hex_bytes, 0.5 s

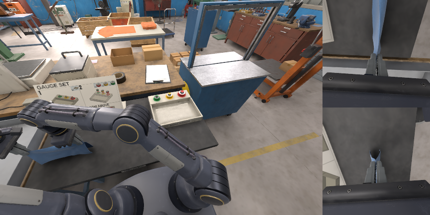R -388 499 213, 0 100 0, 22 0 -98, 2. L -606 500 166, 0 100 0, 22 0 -98, 2. Base. Camera 1426, 0 76 65, 100 0 0

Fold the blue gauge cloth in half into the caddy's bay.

C646E5551800800800FFFC546FA54280A7FA801FFF800800800
